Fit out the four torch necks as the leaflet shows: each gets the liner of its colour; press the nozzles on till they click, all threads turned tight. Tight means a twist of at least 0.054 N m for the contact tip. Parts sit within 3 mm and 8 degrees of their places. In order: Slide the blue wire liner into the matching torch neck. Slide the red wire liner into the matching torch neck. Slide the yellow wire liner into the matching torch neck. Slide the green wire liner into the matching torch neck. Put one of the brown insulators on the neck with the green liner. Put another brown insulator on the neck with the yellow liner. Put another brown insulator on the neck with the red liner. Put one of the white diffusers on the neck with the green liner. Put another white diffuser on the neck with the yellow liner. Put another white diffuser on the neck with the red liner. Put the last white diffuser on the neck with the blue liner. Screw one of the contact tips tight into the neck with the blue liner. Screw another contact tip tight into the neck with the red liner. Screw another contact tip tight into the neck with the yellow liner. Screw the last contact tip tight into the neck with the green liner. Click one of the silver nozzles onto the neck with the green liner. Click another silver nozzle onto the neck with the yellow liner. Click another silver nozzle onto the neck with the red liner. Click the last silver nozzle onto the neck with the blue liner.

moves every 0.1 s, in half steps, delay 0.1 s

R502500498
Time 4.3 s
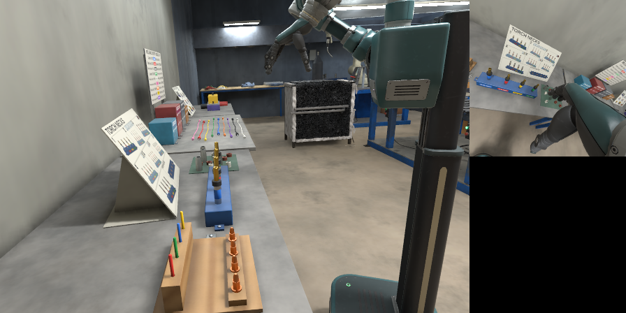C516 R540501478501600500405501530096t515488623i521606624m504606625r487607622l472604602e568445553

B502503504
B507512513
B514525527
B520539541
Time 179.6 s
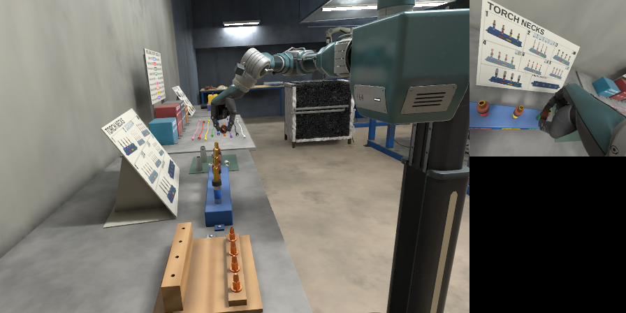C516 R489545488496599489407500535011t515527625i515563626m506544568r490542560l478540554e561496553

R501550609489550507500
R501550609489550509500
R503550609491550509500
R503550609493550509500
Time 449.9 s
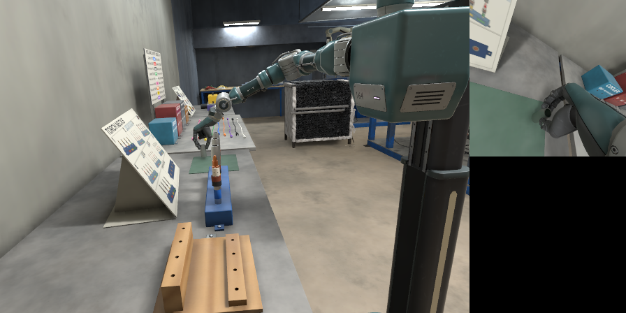C516 R459580567500600500403500526016t515531624i524562625m507561625r490540561l479540555e558497552

R519428420
R520424410500494500500m499493497r500501497l500501498
R519424402500494500500
R520426400500492498500
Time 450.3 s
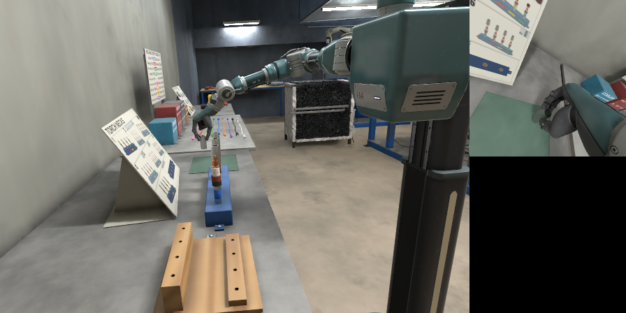C516 R462566551500600501403499523016t515530624i524562625m506561625r491540558l479540553e565495554

R522426400498492498500r499501499l500501499
R522426400498492498500
R522428400498492500500
R520430398500490500500r500502499l500500499
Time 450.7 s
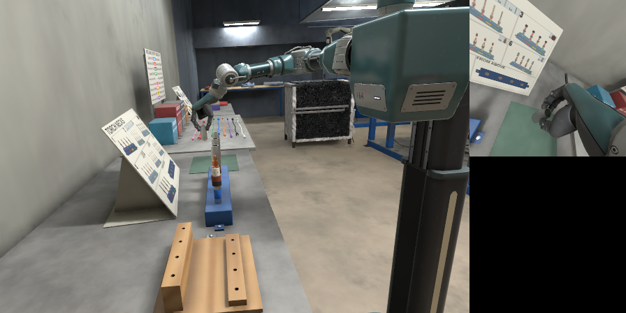C516 R466551532500600501402500518016t515530624i524562625m506561625r490541557l478542552e568494555

R522434394500490498500
R523438392500490498500
R523446388498490500500
R523452388498490500500
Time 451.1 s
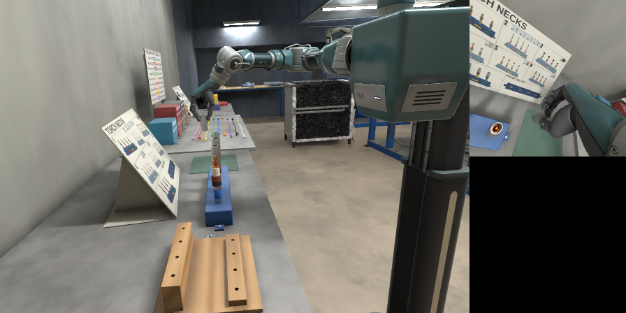C516 R470538511500600501401500512016t515530624i524562625m506561625r490543556l478541551e565492554

R524460384500490498500e450468481
R524466382500490498500
R524474380500490500500
R526482380500492500500
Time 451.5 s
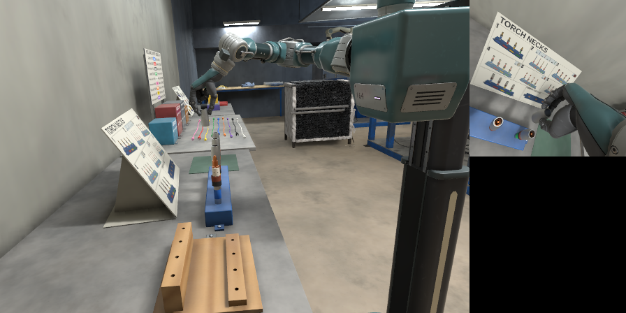C516 R474531488500600501400500505016t515530624i524562625m506561625r490543556l478541551e555487550

R524490378500492500500
R524498378500492500500e422470449
R524504378500492500500e421468441
R526506378500492500500e420472433
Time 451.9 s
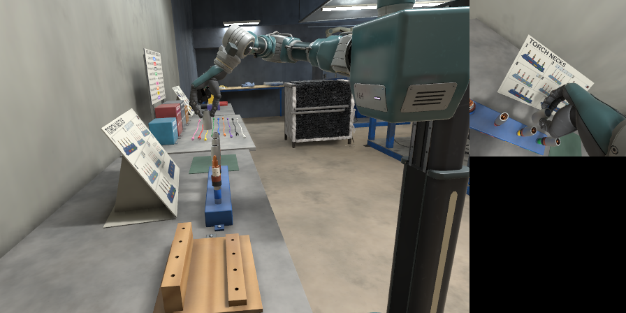C516 R478530464500600501400500500016t515530624i524562625m506561625r490543556l478541551e539482542

R526512378498492498500e420478421
R526514380498494498500t500512497
R523516388500494500500
R522516400
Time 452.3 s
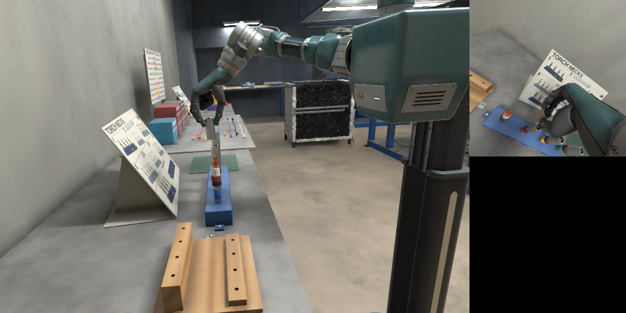C516 R483532441501600500400501495016t515530624i524561625m506561625r490543556l478541551e523476526

R516520427500496500500
R510520457
R506518483
R505510493
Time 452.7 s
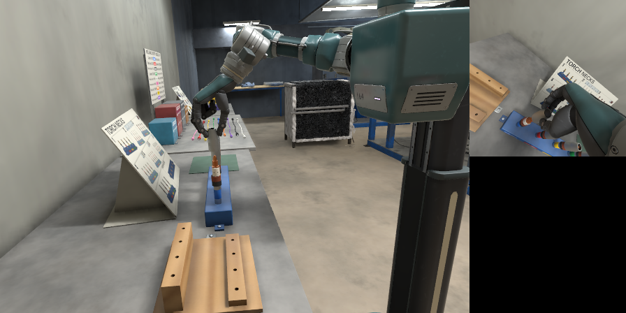C516 R486536428501600501400501493016t514530624i524561625m506561625r490543556l478541551e513476512

hold
R502500498
hold
hold
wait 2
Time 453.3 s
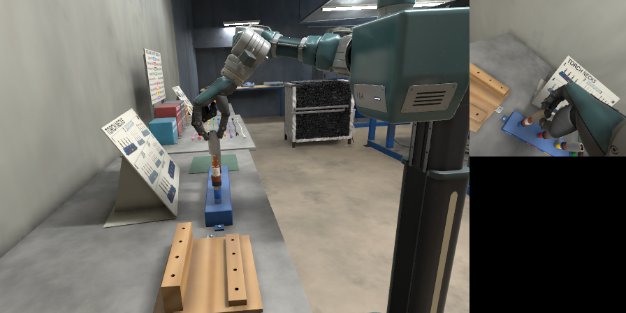C516 R486537428501600500400501493016t514530624i524561625m506561625r490543556l478541551e513477512

R502500498
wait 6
R504500501500500502500
R504502501
R504506501500500502500
R502508498
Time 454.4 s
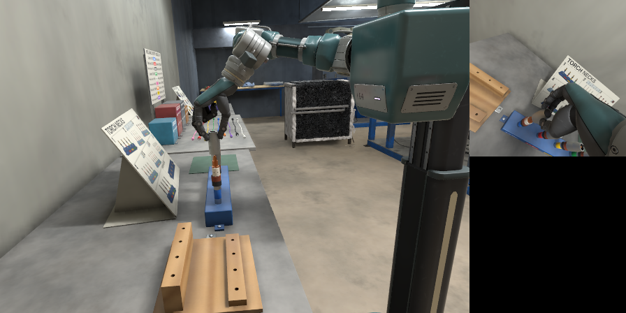C516 R486538428500600500400500493016t514530624i524561625m506561625r490543556l478541551e513477512

R502510498
R502510498
R504516499
R504520499
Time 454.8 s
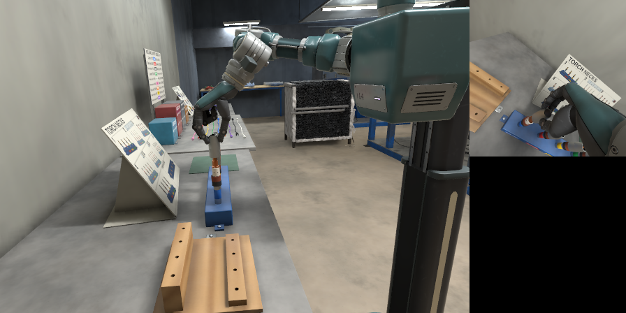C516 R486540428499600500400499493016t514530624i524561625m506561625r490543556l478541551e513478512

R502524498
R503524496500502502500
R503520496500516502500
R502514498500532500500
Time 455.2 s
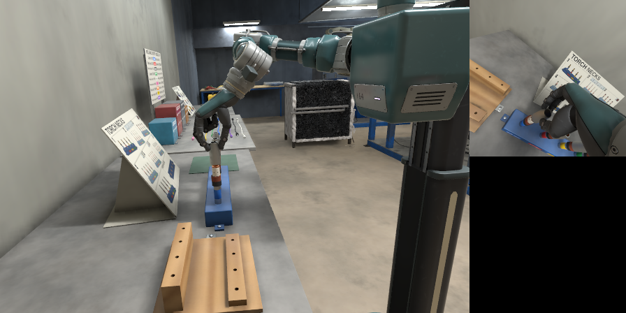C516 R486545428499600500400499494016t514530624i524561625m506561625r490543556l478541551e512481512

R500510498500542500500
R503508496500542500500e481500459
R502506498500542500500
R502506498500542500500
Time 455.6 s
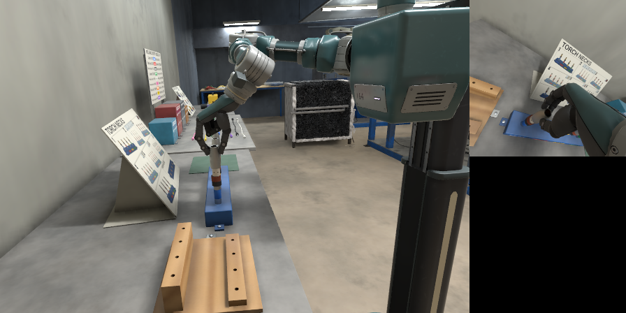C516 R486547428499600500402499521016t514530624i524561625m506561625r490543556l478541551e508482505

R502506498500542500500
R502504498500542500500e488492458
R502504498502542500500e490472452
R502504498502540500500e494458455
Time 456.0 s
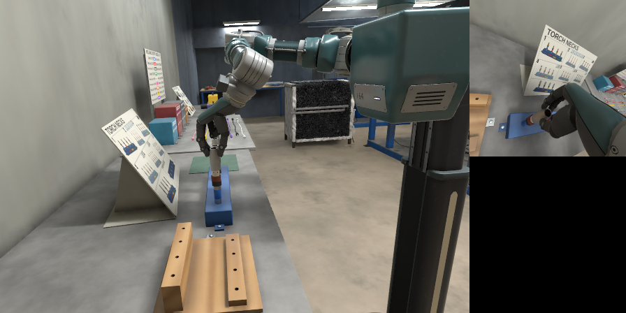C516 R486548428499600500413499549016t514530624i524561625m506561625r490543556l478541551e505482497

R502502498500526500500t502513496m500494498
hold
hold
R502504498t503516495i498492497m500492496
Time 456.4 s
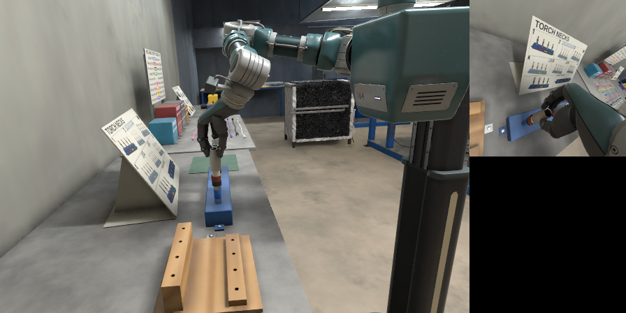C516 R486549428499600500421499562016t514530624i524561625m506561625r490543556l478541551e505477491

R504510497t504525490i498487495m500488494
R504514497t504528490i497486495m499487494
R504518497t503527489
R503520496m499486494
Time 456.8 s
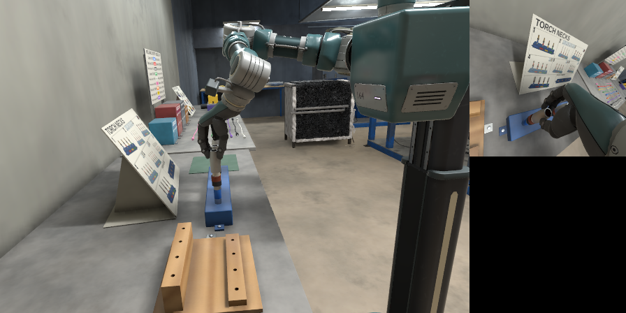C516 R486550428499600500421499562015t514531624i523561625m506561625r490543556l478541551e505478491

R503520496i498485494
R504522497
R504524499
R502520498
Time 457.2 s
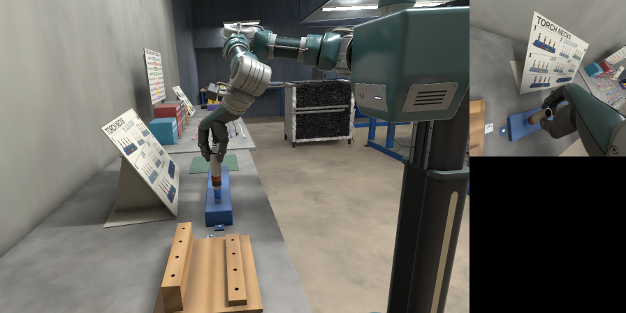C516 R486552428499600500421499562015t514531623i524561625m506561625r490543556l478541551e504479490

R502518498500500498500
R502516498
R502512498t504528489i498487495
R504506499
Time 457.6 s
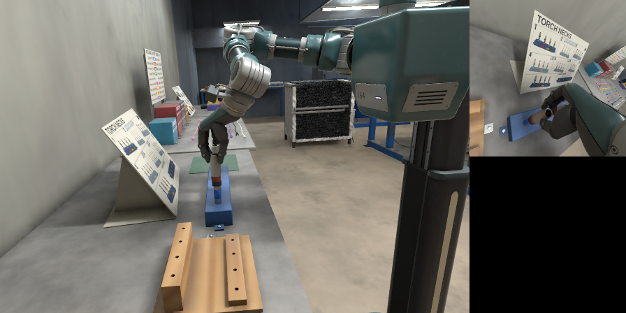C516 R486553428499600501421499562015t514530623i524560625m506561625r490543556l478541551e504480490

R504502499
R504498499
R504494497
hold
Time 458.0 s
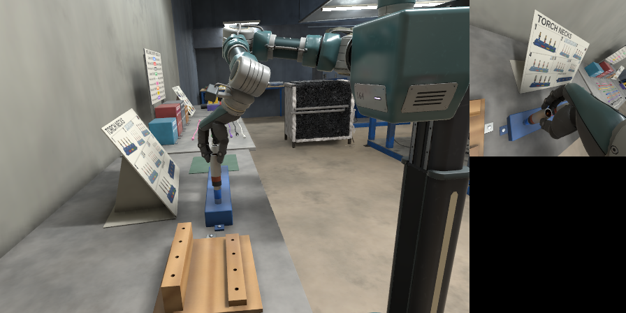C516 R486552428499600501421499562015t514531623i524560625m506561625r490543556l478541551e504479490

R503494496
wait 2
R502498498t503521493i498490497m500489495
R502500498t501507498i499497499m500496498
Rt500499500i500501500m500501500
R502498498t500499500
R502496498t500499500i500501500m500502500
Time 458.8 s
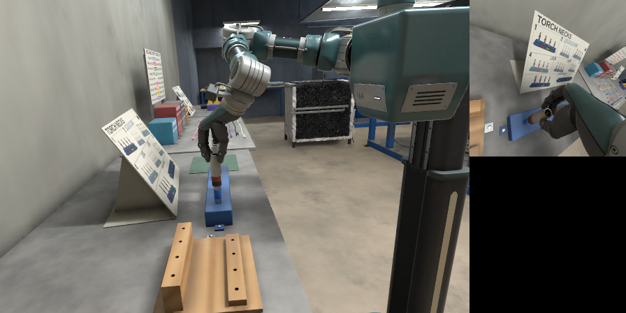C516 R486552428499600501421499562017t514530624i524562625m506561625r490543556l478541551e504479490

R502494498t500498500i500502500m500502500
R502488498t500495500i500506500m500507500r500499501l500499501
R502480498t500493500i500507500m500508500r500499502e504482501
R504464499t501495500i500506500r500498506l500499504e508462497
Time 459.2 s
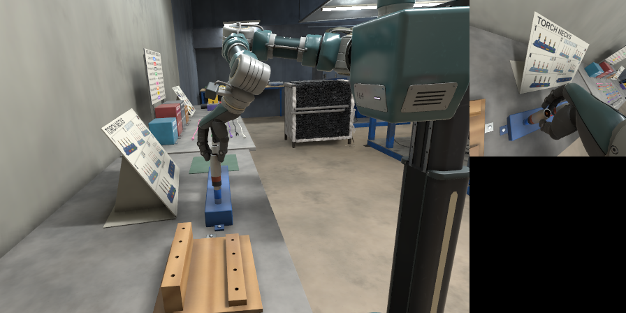C516 R486551428499600500421499562023t514527624i524565625m506565626r490543556l478541551e504479490

R504450499r500499504e514444498
R504440499l501499506e516448500
R502436498r500498503e516458504
R502436498r500498503l501499504e515464508
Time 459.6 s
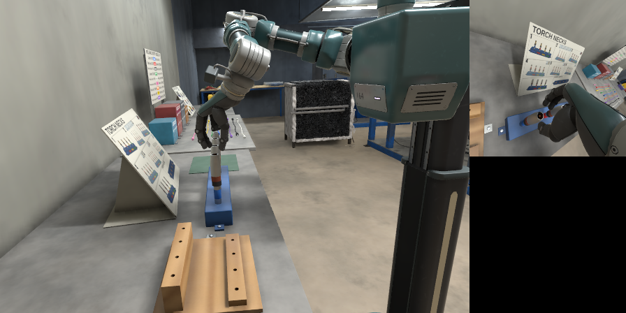C516 R486542428499600501421499561034t515522624i524571625m506571626r490541561l478540556e507469490

R502442498r500499503e518458504
R502456498e518458502
R502470498r500501501e514466498
R503484496r500501501
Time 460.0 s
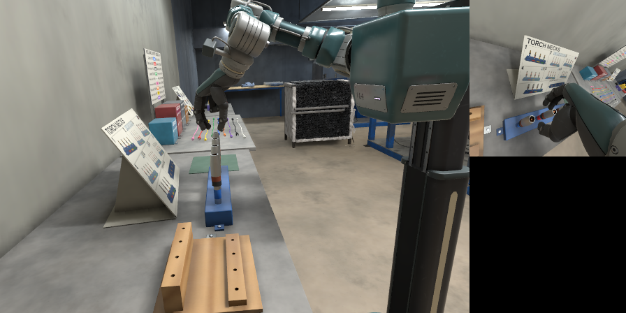C516 R486531428499600500421499562035t515522624i524571625m506571626r490539564l479539560e510461491

Rr500501501
Rr500500501
hold
hold
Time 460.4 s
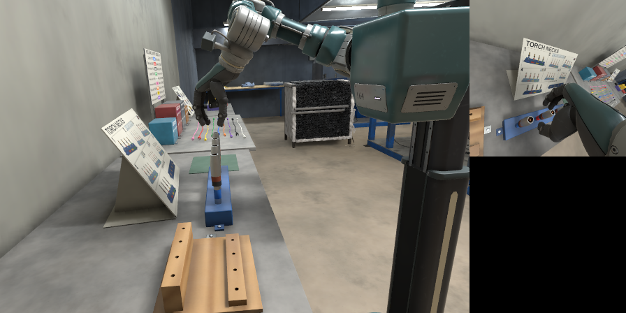C516 R486529428500600500421499562035t515522624i524571625m506571626r490540566l479539560e511459491

hold
hold
hold
hold
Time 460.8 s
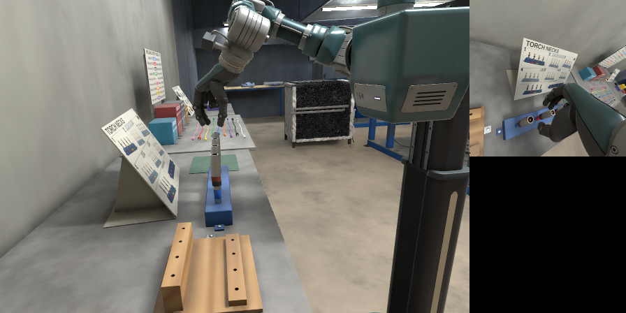C516 R486529428500600501421499562035t515522624i524571625m506571626r490540566l479539560e511459491

hold
hold
hold
hold
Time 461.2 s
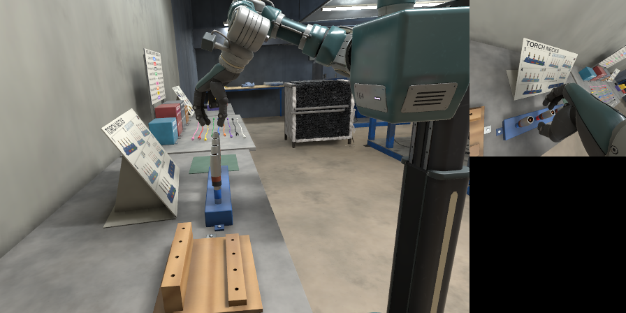C516 R486529428500600501421499562035t515522624i524571625m506571626r490540566l479539560e511459491

done
